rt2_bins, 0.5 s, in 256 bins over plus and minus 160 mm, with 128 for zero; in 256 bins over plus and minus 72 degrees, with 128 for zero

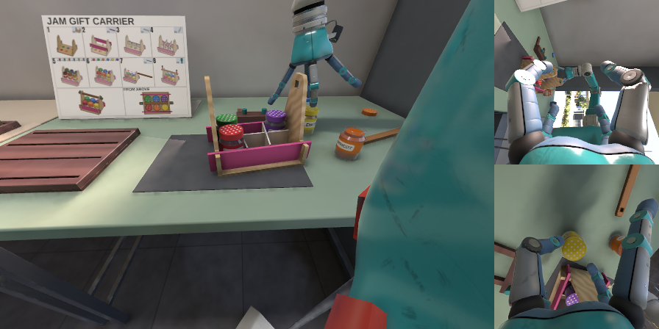R 287 -468 73, -21 -13 -97, -52 86 0, 52, tips 0 -33 123, 93 0 111, 0 32 123, -94 0 111. L 389 -19 215, 18 -98 -1, 70 12 70, 91, tips 0 53 123, 52 0 123, 0 -52 123, -53 0 123. Base. Head -49 38. Camera 134 -65 184, 52 -60 -61, -75 -66 0

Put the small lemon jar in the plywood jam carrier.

0 127 128 123 128 128 129 146 128 128 128 129 128 127 128 128 128 128 128 128 128 128 128 128 128 128 70 128 128 128 128 128 128 128 128 128 128 128 128 128 128 128 128 128
